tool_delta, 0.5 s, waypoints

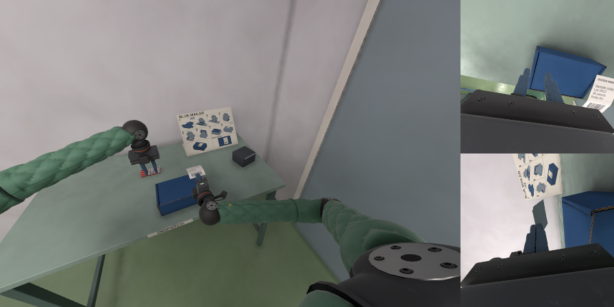R -152 518 530, -39 0 92, 0 100 0, 0. L -370 489 536, 0 100 0, 91 0 42, 30. Base. Camera 1527, 0 58 81, 100 0 0

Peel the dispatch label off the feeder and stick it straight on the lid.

R427507487500500500501 L500498500500500500500 B500500500
